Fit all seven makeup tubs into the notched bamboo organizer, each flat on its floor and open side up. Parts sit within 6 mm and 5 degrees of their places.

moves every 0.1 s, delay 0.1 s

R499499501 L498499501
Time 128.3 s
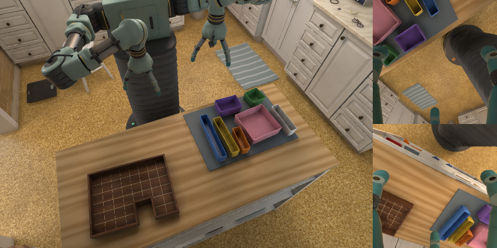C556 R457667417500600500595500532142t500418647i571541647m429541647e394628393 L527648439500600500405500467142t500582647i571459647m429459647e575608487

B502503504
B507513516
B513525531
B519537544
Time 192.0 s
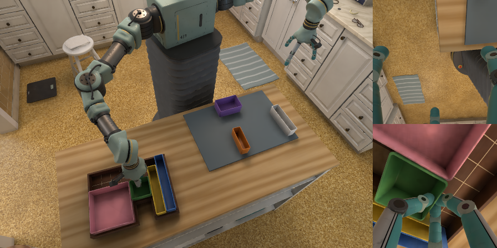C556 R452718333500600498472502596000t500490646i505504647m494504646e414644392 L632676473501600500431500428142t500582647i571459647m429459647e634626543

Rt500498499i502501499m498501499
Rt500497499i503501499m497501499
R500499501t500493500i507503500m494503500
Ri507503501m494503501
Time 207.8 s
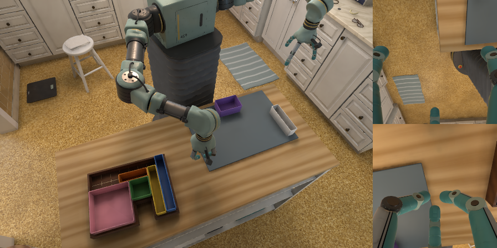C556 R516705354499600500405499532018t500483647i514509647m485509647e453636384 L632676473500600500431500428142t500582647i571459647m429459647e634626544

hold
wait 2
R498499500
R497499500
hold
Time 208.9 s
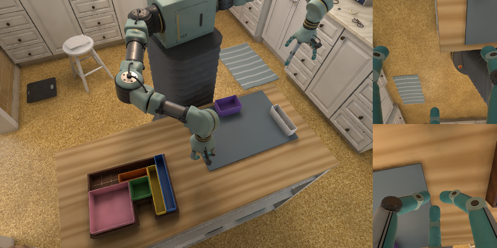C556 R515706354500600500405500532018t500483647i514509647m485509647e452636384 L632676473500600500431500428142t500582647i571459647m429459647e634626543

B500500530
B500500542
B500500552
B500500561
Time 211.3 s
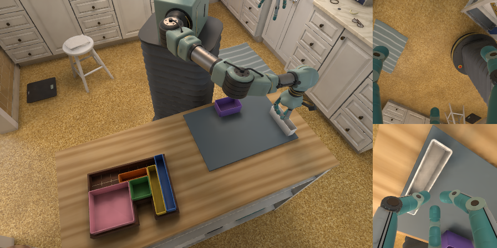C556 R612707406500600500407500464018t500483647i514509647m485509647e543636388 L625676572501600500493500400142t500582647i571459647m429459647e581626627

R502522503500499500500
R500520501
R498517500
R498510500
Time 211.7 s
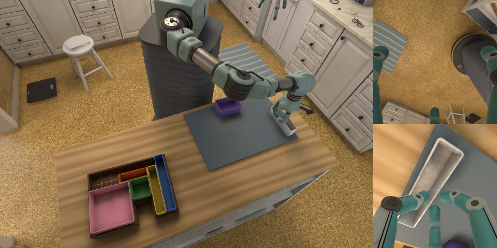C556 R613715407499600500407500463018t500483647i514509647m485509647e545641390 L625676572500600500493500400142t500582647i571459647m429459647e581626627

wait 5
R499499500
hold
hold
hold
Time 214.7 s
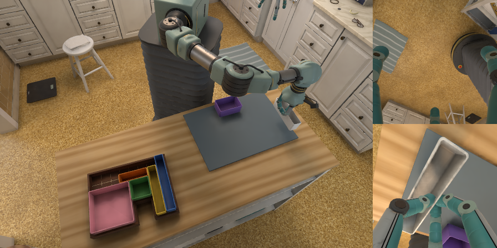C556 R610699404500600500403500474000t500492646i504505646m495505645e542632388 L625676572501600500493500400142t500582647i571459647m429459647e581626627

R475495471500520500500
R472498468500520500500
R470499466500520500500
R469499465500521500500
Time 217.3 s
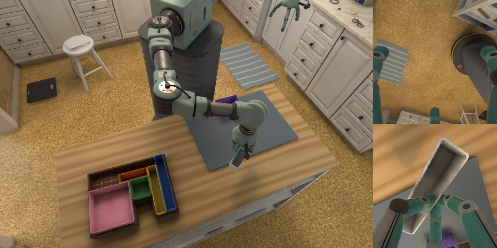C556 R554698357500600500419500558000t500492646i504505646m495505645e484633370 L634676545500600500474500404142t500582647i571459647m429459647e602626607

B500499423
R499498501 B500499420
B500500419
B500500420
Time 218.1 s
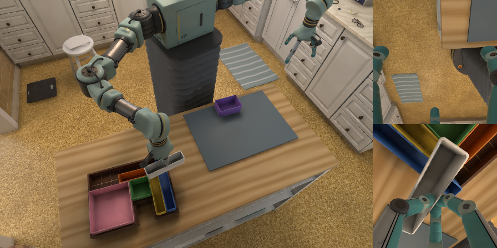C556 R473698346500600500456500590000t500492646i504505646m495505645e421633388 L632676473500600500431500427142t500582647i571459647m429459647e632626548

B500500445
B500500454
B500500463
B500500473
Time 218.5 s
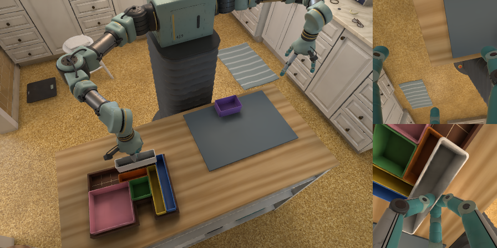C556 R447698350500600500470500595000t500492646i504505646m495505645e401633402 L624676452501600500421500439142t500582647i571459647m429459647e636626523

B500500483
hold
hold
hold
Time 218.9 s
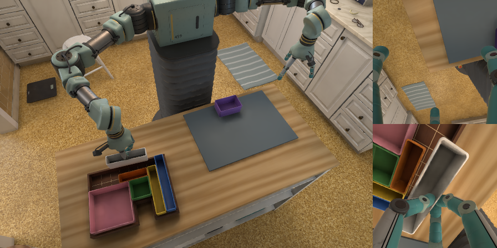C556 R440698352500600500474500597000t500492646i504505646m495505645e395633407 L621676446501600500418500443142t500582647i571459647m429459647e637626515

hold
hold
hold
R505504500499499500500
R510509500498498500500
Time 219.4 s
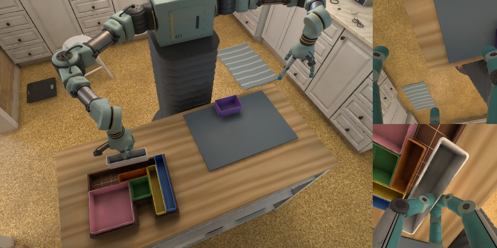C556 R440698352500600500474500597000t500492646i504505646m495505645e395633407 L622676446500600500418500442142t500582647i571459647m429459647e637626515

R513514499498497500500
R513514499497497500500
R509516500
R504518501
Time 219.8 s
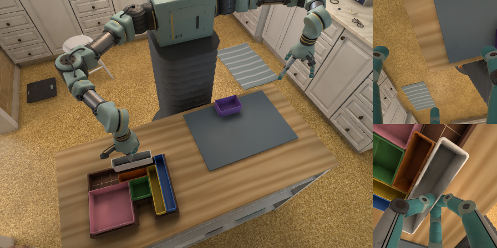C556 R445704352500600497471503596000t500492646i504505646m495505645e397636405 L622676446500600500418500442142t500582647i571459647m429459647e637626515

R500521501
R500524501
R500523501
R500520502
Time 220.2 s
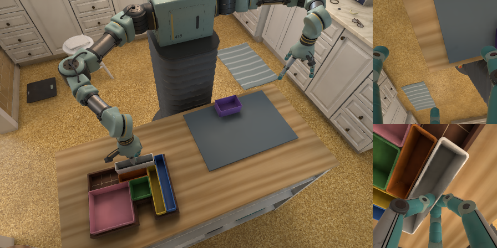C556 R446712352500600497471503596000t500492646i504505646m495505645e398640405 L622676446500600500418500442142t500582647i571459647m429459647e637626515

R500515502
R500511502
R500506501
R500502501
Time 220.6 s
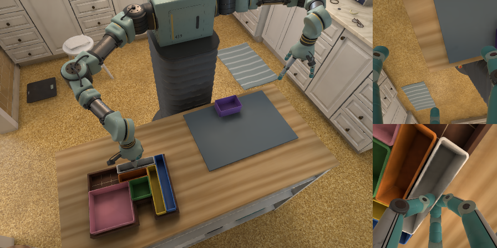C556 R446718352500600497471503596000t500492646i504505646m495505645e399643405 L622676446500600500418500442142t500582647i571459647m429459647e637626515

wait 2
Rt500518489i479487483m521487483
Rt500500501i499500500m501500500
Rt500499500i501501500m499501500
Rt500498500i502501500m498501500
Rt500497499i502501499m497501499
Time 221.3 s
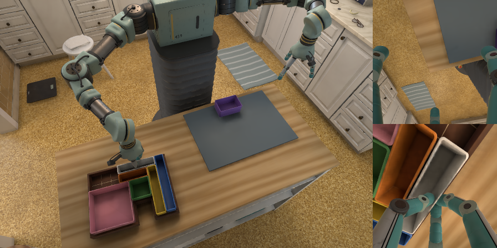C556 R446718352500600497471503596003t500490647i506506647m493506646e399644405 L622676446500600500418500442142t500582647i571459647m429459647e637626515

Rt500494499i506502499m495502499
Rt500493500i507502500m494502500
Rt500496501
Ri504501501
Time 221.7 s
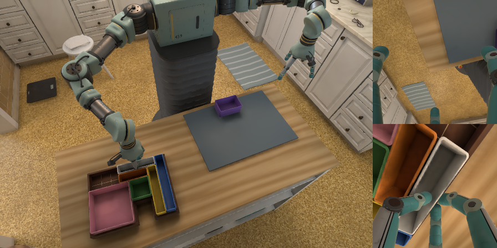C556 R446718352500600497471503596013t500484646i511508646m489508645e399644405 L622676446500600500418500442142t500582647i571459647m429459647e637626515

Rm498500501
hold
hold
R499486501
R501472502
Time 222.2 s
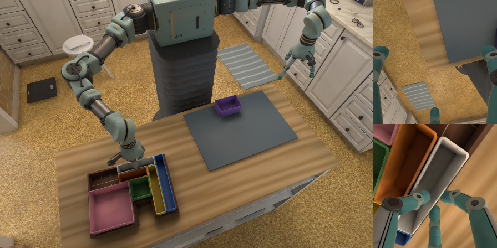C556 R446718352500600497471503596018t500483647i514509646m485509647e399644405 L622676446500600500418500442142t500582647i571459647m429459647e637626515

R509462509
R519463518
R531472528501500500500
R540482535
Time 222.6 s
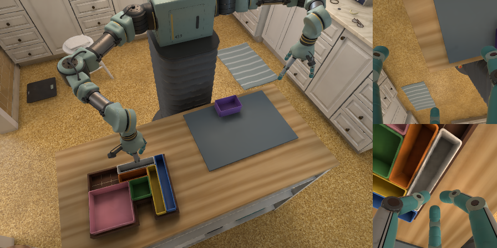C556 R450706355500600496471503596018t500483647i514509647m485509647e398638405 L622676446501600500418500442142t500582647i571459647m429459647e637626515

R546491540501499500500
R548496541
R547499542
R547500542501500500500
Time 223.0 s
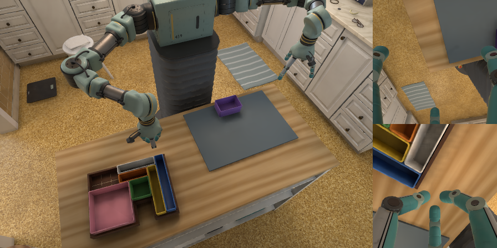C556 R467703369500600497470503595018t500483647i514509647m485509647e402637402 L622676446500600500418500442142t500582647i571459647m429459647e637626515

R547499542
R547499541501499500500
R547499541
R547500542
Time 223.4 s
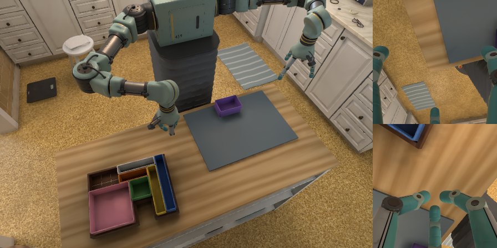C556 R484703384500600498469502595018t500483647i514509647m485509647e413638398 L622676446500600500418500442142t500582647i571459647m429459647e637626515

R547500542
R547499542501500499500
R547499541
R546499541
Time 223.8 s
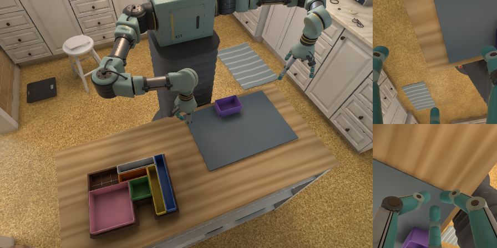C556 R502703399500600498469501595018t500483647i514509647m485509647e430641394 L622676446500600500418500442142t500582647i571459647m429459647e637626515

R546500542501499500500
R546499542
R547499541
R546499541
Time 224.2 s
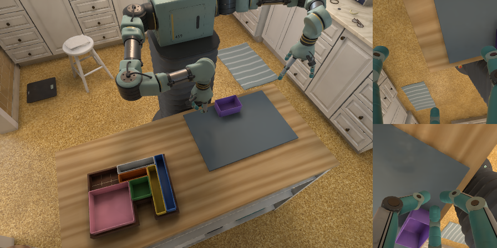C556 R519704414499600499468500595018t500483647i514509647m485509647e450643393 L622676446500600500418500442142t500582647i571459647m429459647e637626515

R546499541
R546500541
R545503541501499499500
R543506539
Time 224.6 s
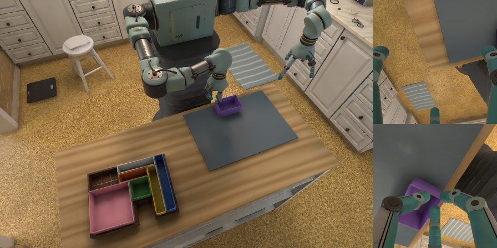C556 R537704429499600499468500595018t500483647i514509647m485509647e472645397 L622676446500600500418500442142t500582647i571459647m429459647e637626515

R535510532
R525511523
R513508513
hold
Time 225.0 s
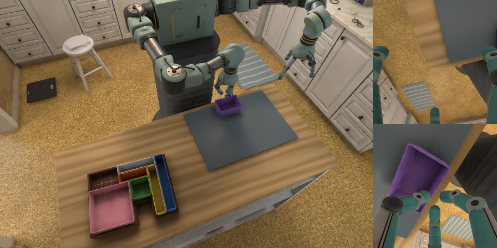C556 R549708440499600500468500595018t500483647i514509647m485509647e488648404 L622676446500600500418500442142t500582647i571459647m429459647e637626515

hold
hold
R498499501500500500500
R499499501
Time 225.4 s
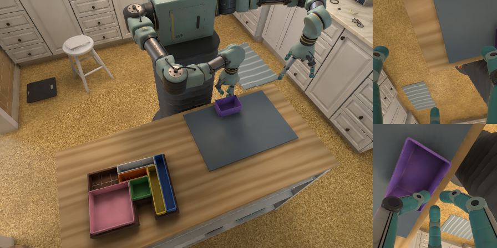C556 R550708441500600500468500595018t500483647i514509647m485509647e489649405 L622676446500600500418500442142t500582647i571459647m429459647e637626515

hold
R499504501
R498513501
R498521501
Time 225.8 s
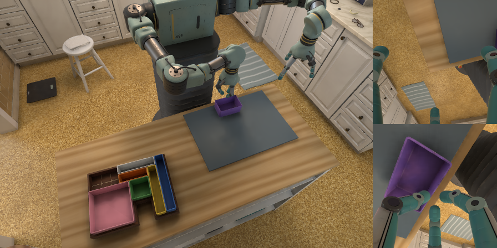C556 R550709441500600500468500595018t500483647i514509647m485509647e489649405 L622676446500600500418500442142t500582647i571459647m429459647e637626515

R498523500
R498518501
hold
hold
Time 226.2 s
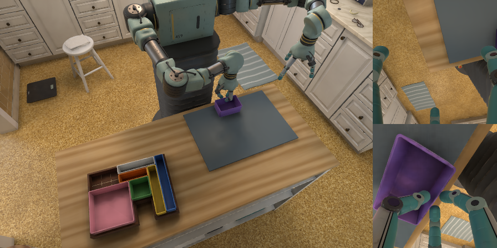C556 R550717441499600500468500595018t500483647i514509647m485509647e489654406 L622676446500600500418500442142t500582647i571459647m429459647e637626515

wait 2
R499499500
Rt500506500i496497500m505497500
hold
Rt500506500i496497500m505497500
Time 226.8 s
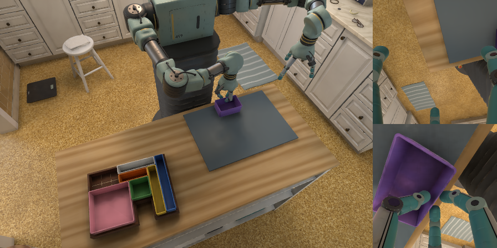C556 R550718441500600500468500595016t500484647i514508647m486508647e489655406 L622676446500600500418500442142t500582647i571459647m429459647e637626515

Rt500506500i495497500m505497500
Rt500501500m505497500
Rt500500499i495497500m501499500
Ri494496499
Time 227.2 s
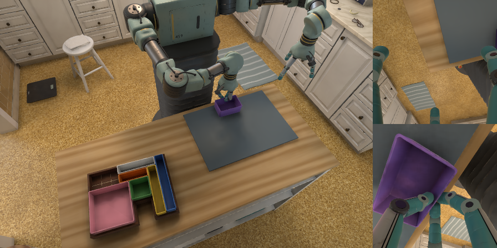C556 R550718441500600500468500595006t500489648i509506647m491506648e489655406 L622676446500600500418500442142t500582647i571459647m429459647e637626515

Rt500511495i491494494m510494494
Rt500524487i476486480m526485480
Rt500534476i466480463m537479463
R498491501t500534474i464478460m537477459
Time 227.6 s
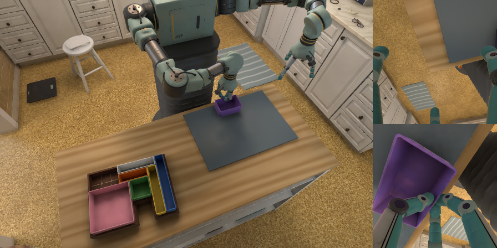C556 R550718441500600500468500595001t500490647i506504647m493505647e489655406 L622676446500600500418500442142t500582647i571459647m429459647e637626515

R498477501
R498465500
R499458500
R492459494
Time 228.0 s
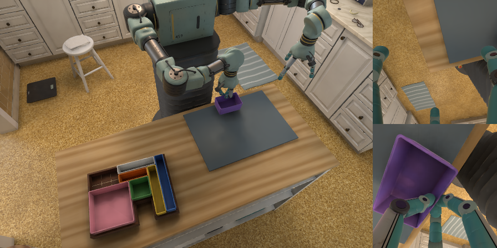C556 R549711441500600500468500595000t500492646i505505646m495505646e489650405 L622676446500600500418500442142t500582647i571459647m429459647e637626515

R479464482
R465475469500501500500
R456486460
R452494457
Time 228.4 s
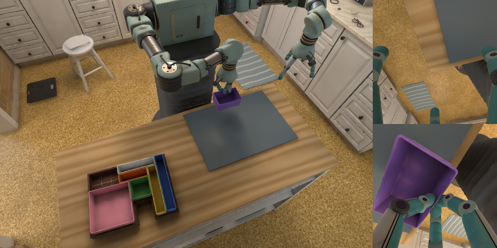C556 R544699435500600500468500595000t500492646i505505646m495505646e482641401 L622676447500600500418500442142t500582647i571459647m429459647e637626515

R451497456e442498483
R451498456
R451499456
R450499457
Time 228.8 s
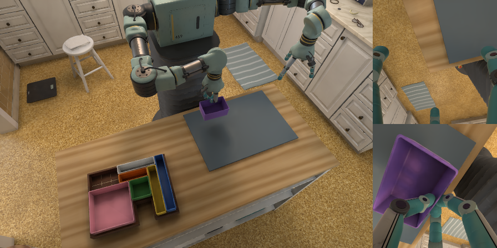C556 R529698421500600500468500595000t500492646i505505646m495505646e461640394 L622676446500600500418500442142t500582647i571459647m429459647e637626515

R449499458500501500500
R448499460
R446499461
R445499463
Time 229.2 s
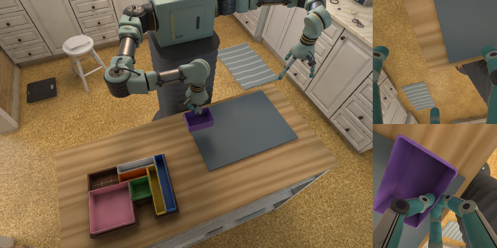C556 R511698405500600501469499595000t500492646i505505646m495505646e439638393 L622676446500600500418500442142t500582647i571459647m429459647e637626515

R444499464499501501500
R444499466
R443499467
R443499467
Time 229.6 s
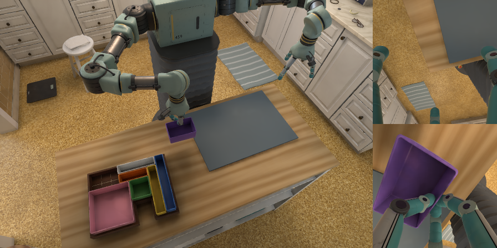C556 R489698389500600501470499595000t500492646i505505646m495505646e419636396 L622676446500600500418500442142t500582647i571459647m429459647e637626515

R442499467
R442499467
R442499468
R443499468
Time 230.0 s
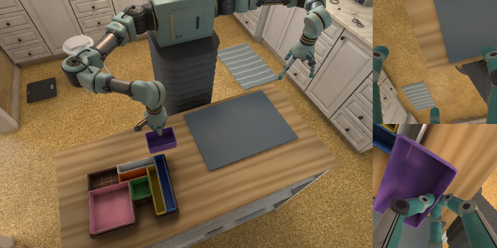C556 R468698377500600501470499595000t500492646i505505646m495505646e403635402 L622676446500600500418500442142t500582647i571459647m429459647e637626515

R443499468
R443499468499501500500
R443499468
R443499468
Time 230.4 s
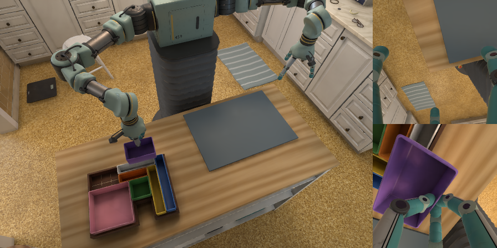C556 R448698364500600500470500595000t500492646i505505646m495505646e393634408 L622676446500600500418500442142t500582647i571459647m429459647e637626515

R443499468
R443500467
R444503468500501501500
R451507472
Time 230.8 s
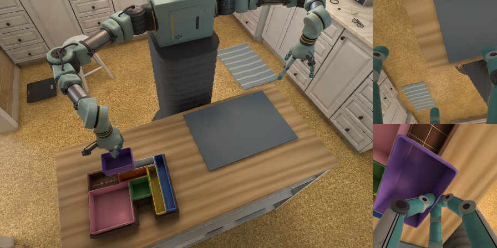C556 R427699352500600500471500596000t500492646i505505646m495505646e389634411 L622676446501600500418500442142t500582647i571459647m429459647e637626515

R462511478
R476511486
R489506494
hold
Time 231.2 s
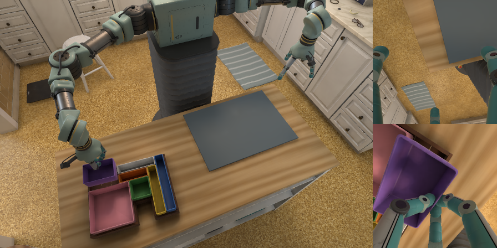C556 R412702343500600501472499596000t500492646i505505646m495505646e391636410 L622676446501600500418500442142t500582647i571459647m429459647e637626515

R500498501
R500498502499500500500
hold
hold
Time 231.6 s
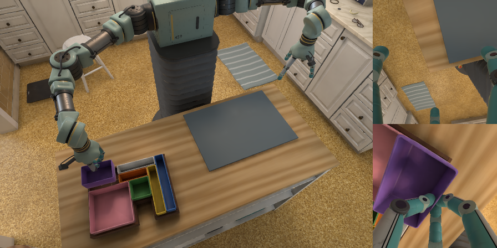C556 R411703342500600501472499596000t500492646i505505646m495505646e391636409 L622676446501600500418500442142t500582647i571459647m429459647e637626515

hold
R502504500498499499500
R503509499497499498500
R503515500
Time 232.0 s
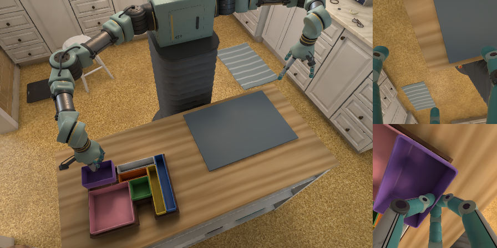C556 R412704342500600499471501596000t500492646i505505646m495505646e390636410 L622676446501600500418500442142t500582647i571459647m429459647e637626515

R501518501
R501521501
R500521501499500500500
R500518501
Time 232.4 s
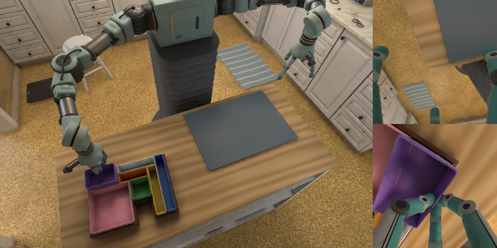C556 R412711342501600498471502596000t500492646i505505646m495505646e390640410 L622676446501600500418500442142t500582647i571459647m429459647e637626515

R500514502
R500511502
R500509502
R500505501
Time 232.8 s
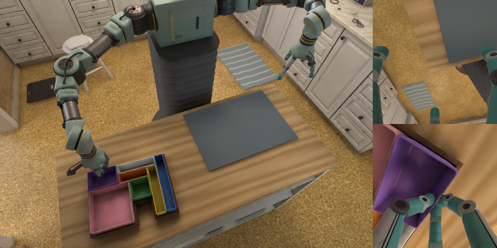C556 R412717342501600498471503596000t500492646i505505646m495505646e391643410 L622676446501600500418500442142t500582647i571459647m429459647e637626515

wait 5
R500498502
hold
hold
hold
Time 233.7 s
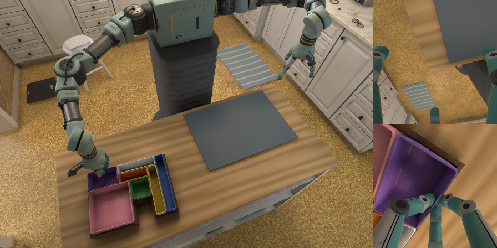C556 R412718342501600497471503596000t500492646i505505646m495505646e391644410 L622676446501600500418500442142t500582647i571459647m429459647e637626515

Rt500518489i479487483m522487483
Rt500501500i499500500m501500500
Rt500499500i501501500m499501500
Rt500498500i502501500m498501500
Rt500497499i502501499m497501499
Rt500493499i506502499m494502499
Rt500493500i507502500m494502500
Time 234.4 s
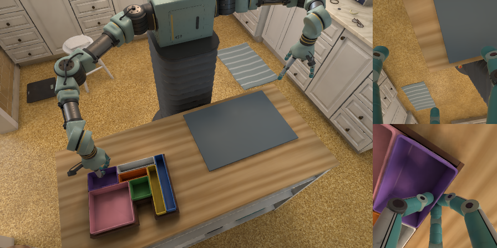C556 R412718342501600497471503596006t500488646i508507646m492507646e391644410 L622676446501600500418500442142t500582647i571459647m429459647e637626515

Rt500496501m495501501
Rt500499500
R500499502
Rm499500500
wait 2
